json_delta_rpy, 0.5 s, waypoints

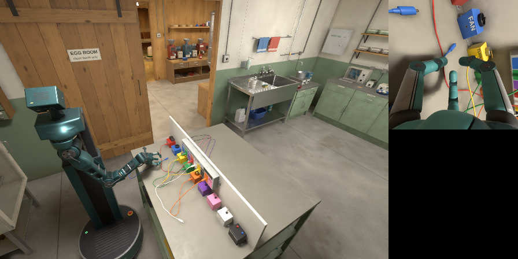R 17 512 919, -19 80 -57, 78 48 41, 28, tips 0 -22 153, 19 11 152, -19 11 153. Base. Camera 1079 210 1943, -71 42 -56, 49 87 3

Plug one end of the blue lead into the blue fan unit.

{"arm": {"position": {"x": -24.9, "y": 64.1, "z": -23.6}, "rotation": {"roll": 0.0, "pitch": 0.1, "yaw": -0.1}, "thumb": {"thumb_x": 0.0, "thumb_y": -0.5, "thumb_z": -0.2}, "index": {"index_x": 0.4, "index_y": 0.5, "index_z": 0.5}, "middle": {"middle_x": 0.3, "middle_y": -0.4, "middle_z": 0.3}}, "base": {"forward": -0.1, "left": 0.0, "turn_left": 0.0}}
